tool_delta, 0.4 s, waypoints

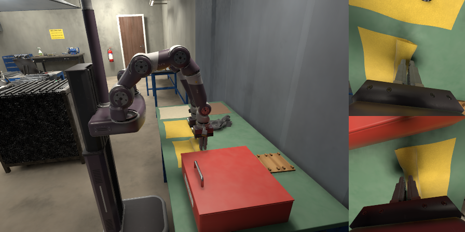R 127 573 892, 0 100 0, -99 0 -13, 10. L 110 574 1010, 1 100 1, 99 -1 13, 10. Base. Camera 631, -2 40 92, 100 4 0

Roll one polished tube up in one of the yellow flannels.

R500496512499501500501 L499505511501500500501
